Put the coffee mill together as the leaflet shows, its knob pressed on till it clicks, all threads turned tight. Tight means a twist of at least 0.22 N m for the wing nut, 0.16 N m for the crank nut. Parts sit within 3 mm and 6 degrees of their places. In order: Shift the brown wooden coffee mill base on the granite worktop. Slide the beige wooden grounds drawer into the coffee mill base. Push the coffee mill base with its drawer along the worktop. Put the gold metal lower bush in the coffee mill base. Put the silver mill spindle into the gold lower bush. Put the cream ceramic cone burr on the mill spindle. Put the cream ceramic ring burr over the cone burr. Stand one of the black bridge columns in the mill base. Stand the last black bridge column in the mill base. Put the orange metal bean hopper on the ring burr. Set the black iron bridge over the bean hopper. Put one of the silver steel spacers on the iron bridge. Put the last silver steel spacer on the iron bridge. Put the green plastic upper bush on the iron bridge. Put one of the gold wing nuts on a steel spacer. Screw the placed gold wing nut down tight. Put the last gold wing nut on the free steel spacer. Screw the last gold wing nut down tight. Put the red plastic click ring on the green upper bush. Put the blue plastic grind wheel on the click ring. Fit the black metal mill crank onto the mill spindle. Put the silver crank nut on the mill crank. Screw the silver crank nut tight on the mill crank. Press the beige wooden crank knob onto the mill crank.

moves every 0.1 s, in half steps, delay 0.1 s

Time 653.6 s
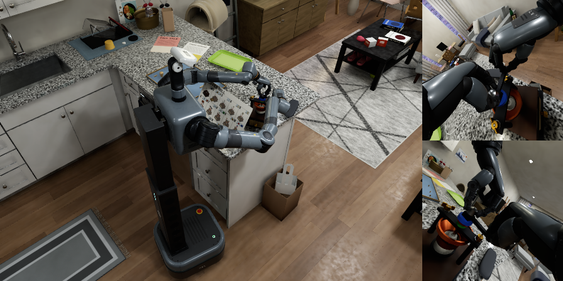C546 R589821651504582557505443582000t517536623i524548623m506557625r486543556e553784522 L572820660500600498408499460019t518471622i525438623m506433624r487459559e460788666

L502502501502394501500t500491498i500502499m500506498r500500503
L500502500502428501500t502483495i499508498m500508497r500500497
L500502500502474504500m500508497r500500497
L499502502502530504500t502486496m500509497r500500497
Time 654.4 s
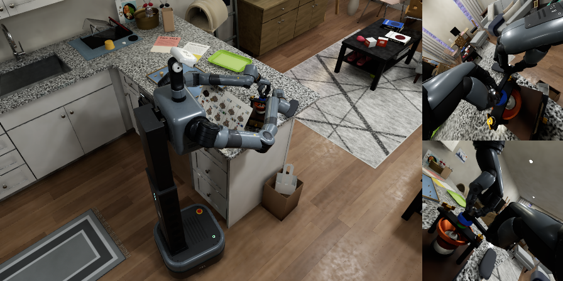C546 R589821651504582557505443582000t517536623i524548623m506557625r486543556e553784522 L572820660499600500409499458015t520467622i525438624m506434624r487460560e464790663

L502502501498604499500t497486496r500499498
L503500503498604499500r500499498
L503500505497604500500i500502499m500509496
L505500507497604500500i500502500r500499499
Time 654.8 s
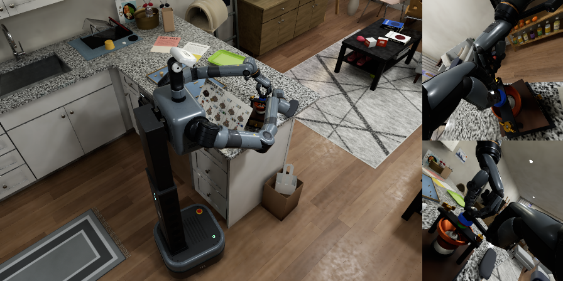C546 R589821651504582557504443582000t517536623i524548623m506557625r486543556e553784522 L571820659499600500406499534010t520465622i524443622m506435624r487458557e461784667

L509500505498608499500t496489496
L511500506498600499500t497495498i500501500m500503499
L512500504498588499500t498502500i500499500m500498501
L513498503498578499500t497504501i500498500m500497501r500501500
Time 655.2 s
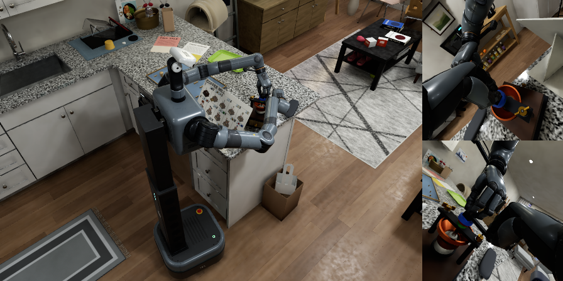C546 R589821651504582557504443582000t517536623i524548623m506556625r486543556e553784522 L570821660499600500455500589005t525462621i524444622m506437623r486457556e476777662

L511498499497552500500t495506501i500497500m500496501
L510500500499522502500t495507501i500497500m500497500
Rt501509497i500498499m500488493 L509500502t492506501
Rt501511497m500487493 Lt491507502
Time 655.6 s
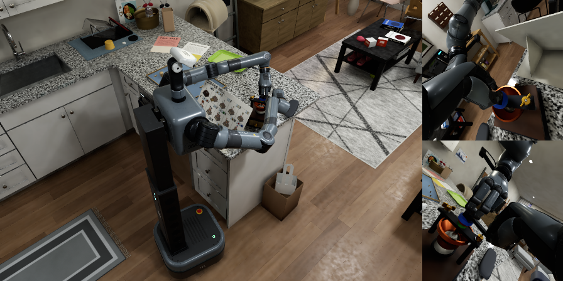C546 R589821651504582557504443582000t517536623i524548623m506556625r486543556e553784523 L571820660499600499484501599010t529463621i525441622m506433624r487458556e490770653

L509500502500498500500t489508502i500499500
L510500503500476500500t488508502
Rt501509497 L512500504500446500500t487509501
Rt500504498i500501500m500491495 L509500508500428500500t488508501e416536553
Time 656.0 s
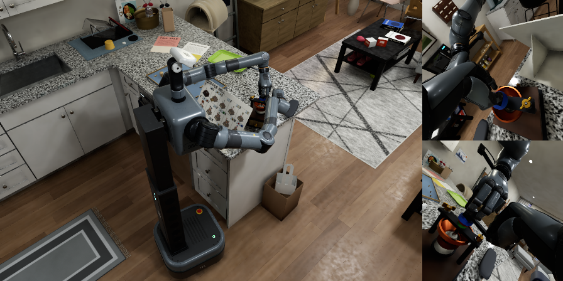C546 R588821650504582557504442582000t517536623i524548623m506557625r486543556e553784522 L571820659499600500471500596014t527467622i525439622m506433624r487458556e487772655

Rt500503499m500492496 L508502506500416500500t487505500
L504504498500408500500t494499500
Rt500505499 L501500496500406500500t498497500
Rt500506498i500498499m500490495 L500498497498404499500t501496500
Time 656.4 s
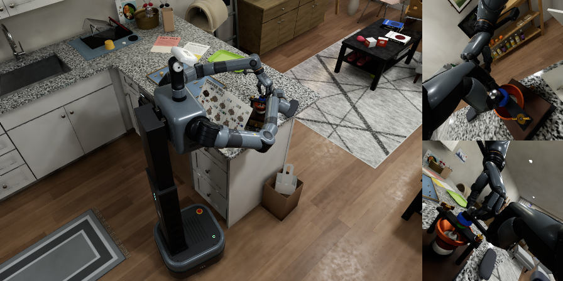C546 R589821651504582557505442582001t517536623i524550623m506557625r486543556e553784522 L572821660499600500419499558023t513475623i525439623m506433624r487458556e469779666

Rt501508497m500489494 L501500498500404497500t503495500
Rt501510497i500497499 L501502498501404498500t504495499
Rt501511497i500497499m500488494 L503502500500404500500t505495499
L504502501500404500500t505496499i500501500
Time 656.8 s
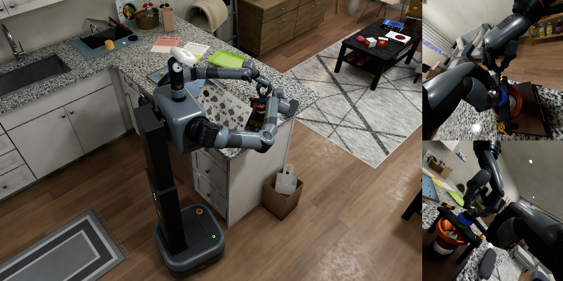C546 R589821651504582557505442582000t517537623i524549623m506557625r486543556e553784522 L571820660499600499401499489019t516471623i525438623m506433624r487458556e459783668

L502502501502404501500t504496499
Rm500487493 L500502503502402501500
L500502503502402501500t502498499i500502499m500501500
L500502503502416501500t501498500
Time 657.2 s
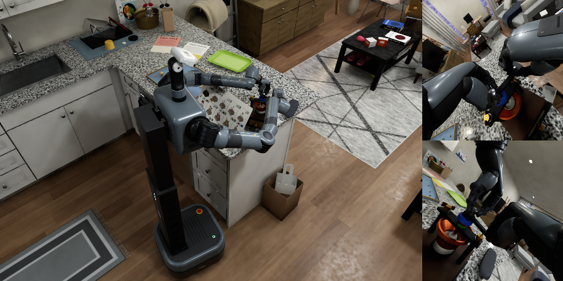C546 R589821651504582557505442582000t517537623i524549623m506557625r486543556e553784522 L572820660500600499434499425017t521468622i525437623m506432624r487458556e466789662

L500502503502454501500i500503499
L501502506i500503499
Li500503499
Lt500498499i500503499
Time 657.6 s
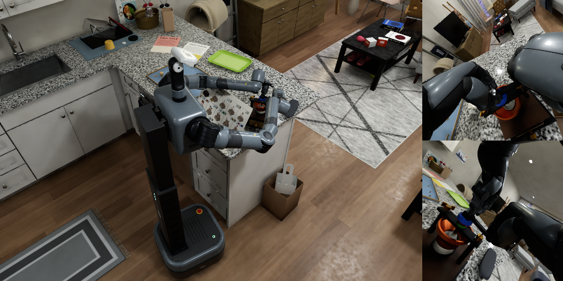C546 R589821651504582558504442582000t517537623i524549623m506557625r486543556e553784523 L572820660500600500459500409017t522469623i525438623m506433624r487458556e475791656

Lt495502501i500496502r500501505
Lt495503501i501494502m500504501r500502511
Lt495503501
Lm500505500
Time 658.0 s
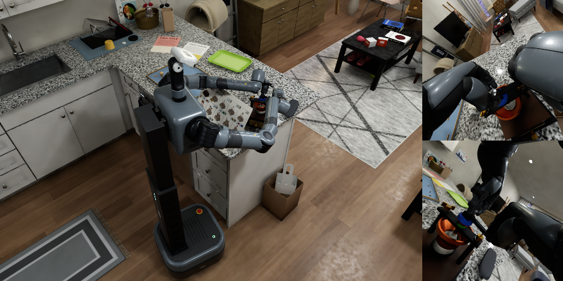C546 R589821651504582557504442582000t517537623i524549623m506557625r486543556e553784522 L572820661500600500459500409021t518472624i525434624m506435625r487460564e475791656

Lm500506500
Lt500496499m500502499
Lt501486496i500505499m500505497r500499498
Lt502476492i499510497m500509495r500500497
